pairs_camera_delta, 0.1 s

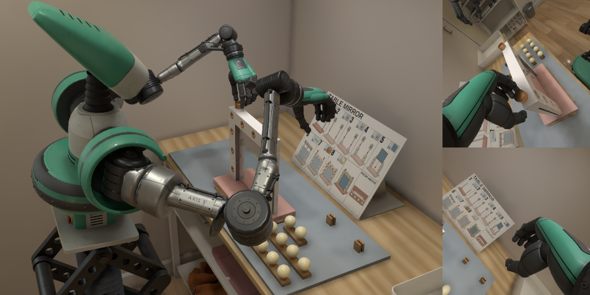R 244 -66 1348, 33 75 57, 67 -61 43, 37, tips 15 21 124, 21 73 126, 4 72 126, -13 73 121, -27 75 109. L 61 -157 1701, 4 86 50, -42 -44 79, 37, tips 15 -23 124, 21 -78 126, 4 -71 125, -12 -72 121, -27 -74 109. Base. Camera 1026, -2 -87 -49

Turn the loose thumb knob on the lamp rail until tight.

R: position x=-1 y=+0 z=+0 grip=-1 thumb thumb_x=+0 thumb_y=+0 thumb_z=+0 middle middle_x=+0 middle_y=+0 middle_z=+0 ring ring_x=+0 ring_y=+0 ring_z=+0 little little_x=+0 little_y=+1 little_z=+1 | L: position x=-28 y=+6 z=-8 rotation rx=+0.1 ry=+0.0 rz=+0.1 grip=-4 thumb thumb_x=+0 thumb_y=+0 thumb_z=+0 index index_x=+1 index_y=+8 index_z=-1 middle middle_x=+0 middle_y=+1 middle_z=+0 ring ring_x=+0 ring_y=+0 ring_z=+0 little little_x=+0 little_y=+0 little_z=+0
